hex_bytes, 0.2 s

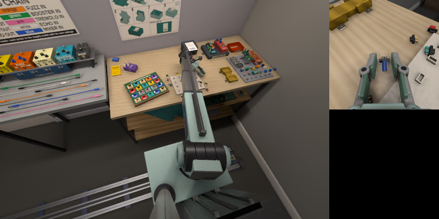R 328 770 782, 74 50 -45, -52 0 -86, 28. Base. Camera 790, 0 87 49, 100 0 0

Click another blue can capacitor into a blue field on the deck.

7F8801807800800800B44800800800
